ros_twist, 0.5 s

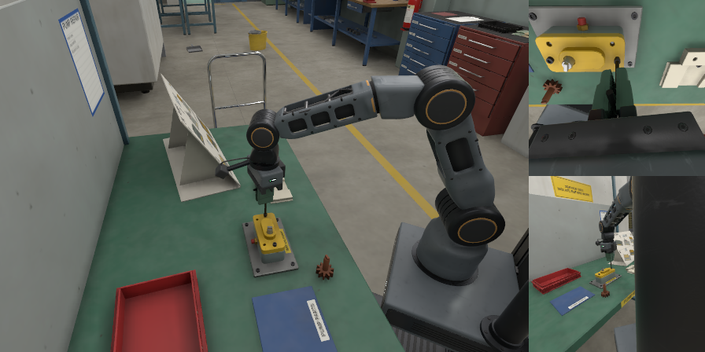R 513 152 126, 1 0 -100, 76 -66 1, 4. Base. Camera 241 696 633, 36 -72 -59, -90 -44 -1

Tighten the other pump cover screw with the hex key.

twist: {linear: {x: 0.000, y: -0.006, z: 0.000}, angular: {x: 0.01, y: 0.00, z: -2.12}}
gripper: {position: 0.000}
cmd_vel: {linear: {x: 0.000, y: 0.000}, angular: {z: 0.000}}
